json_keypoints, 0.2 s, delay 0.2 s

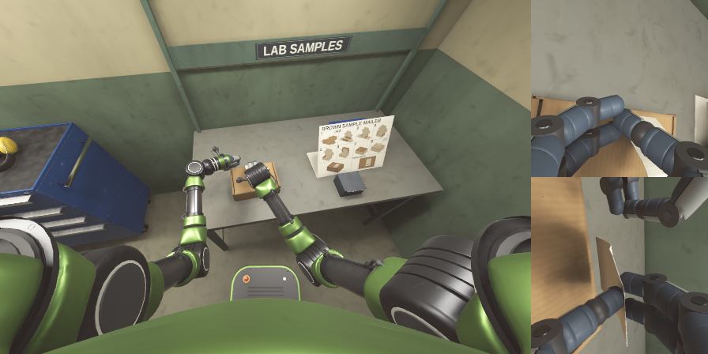R 599 63 181, 85 19 -50, 49 12 87, 0, tips 0 -4 144, 12 8 146, -12 7 146. L 652 146 159, 57 -40 -71, 18 -79 59, 0, tips 0 4 145, 12 -5 146, -12 -4 146. Base. Head 0 58. Camera 103 1 891, 53 0 -85, 0 -100 0
{"right": {"points": [497.5, 40.2, 241.1, 594.0, 61.4, 172.3, 603.8, 63.8, 189.6], "thumb": [0.0, -3.5, 143.9], "index": [11.5, 7.8, 146.0], "middle": [-11.5, 7.3, 145.7]}, "left": {"points": [583.4, 194.6, 244.6, 654.1, 138.5, 165.0, 650.5, 154.2, 153.2], "thumb": [0.0, 3.8, 144.9], "index": [11.5, -5.2, 146.1], "middle": [-11.5, -4.4, 146.0]}, "base": [0.0, 0.0, 0.000], "head": [-0.001, 1.012]}

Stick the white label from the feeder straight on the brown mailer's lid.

{"right": {"points": [484.3, 38.0, 214.0, 580.7, 58.5, 144.8, 590.6, 61.2, 162.4], "thumb": [0.0, 15.6, 132.9], "index": [11.5, -15.0, 133.1], "middle": [-11.5, -13.3, 134.5]}, "left": {"points": [584.5, 184.3, 240.7, 655.3, 128.0, 161.2, 651.6, 144.2, 149.1], "thumb": [0.0, 2.5, 144.4], "index": [11.5, -3.1, 145.6], "middle": [-11.5, -2.3, 145.0]}}
